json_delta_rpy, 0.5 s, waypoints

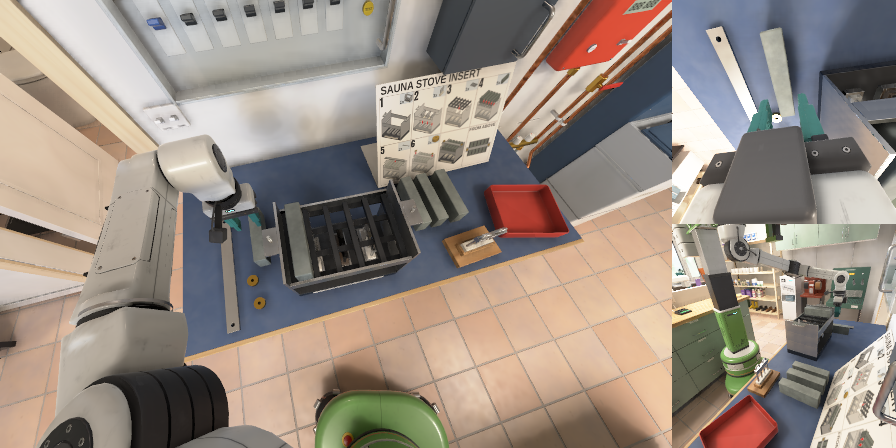R 728 423 141, 0 1 -100, 29 -96 -1, 39. Camera 502 197 650, 41 1 -91, 3 -100 0

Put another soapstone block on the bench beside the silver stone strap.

{"arm": {"position": {"x": -28.6, "y": -64.7, "z": 112.5}, "rotation": {"roll": -0.2, "pitch": 0.4, "yaw": -1.0}}}
